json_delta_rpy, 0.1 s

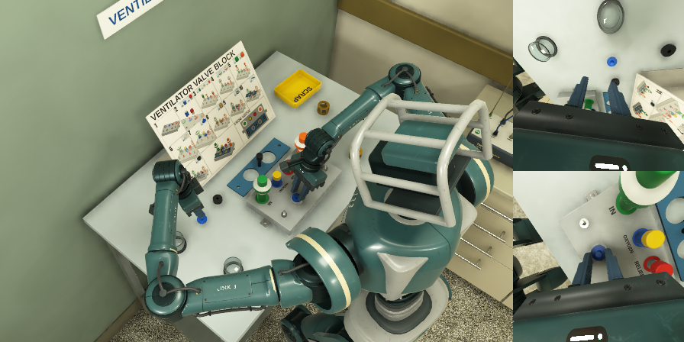R 348 10 78, 0 26 -97, 100 0 0, 24. L 443 299 148, -3 -24 -97, 99 -11 0, 38. Base. Camera -213 564 1299, 47 -33 -82, -59 -81 -1

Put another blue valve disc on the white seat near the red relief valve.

{"right": {"position": {"x": 0.6, "y": -14.0, "z": 9.2}, "rotation": {"roll": -0.7, "pitch": -0.1, "yaw": 0.0}}, "left": {"position": {"x": 4.9, "y": -5.4, "z": -11.3}, "rotation": {"roll": 2.3, "pitch": -0.2, "yaw": 1.5}}}
